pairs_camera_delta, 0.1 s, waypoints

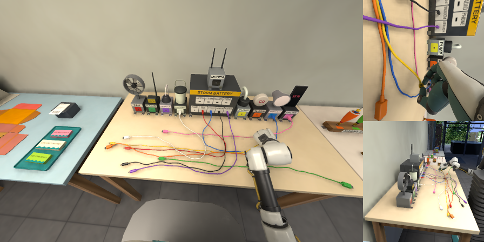R 432 110 622, 71 31 64, -28 -71 65, 1, tips 17 36 106, 19 57 109, 6 46 62, -10 43 55, -22 42 50. Base. Camera 582, -1 -68 -74

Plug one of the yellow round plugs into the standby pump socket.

position x=-8 y=-23 z=+15 rotation rx=-0.1 ry=-9.9 rz=-10.7 grip=+1 thumb thumb_x=+3 thumb_y=+19 thumb_z=-12 index index_x=+4 index_y=-19 index_z=-13 middle middle_x=+0 middle_y=+0 middle_z=+0 ring ring_x=+0 ring_y=+0 ring_z=+0 little little_x=+1 little_y=+0 little_z=+1 | base forward=+0 left=+0 turn_left=+0.0
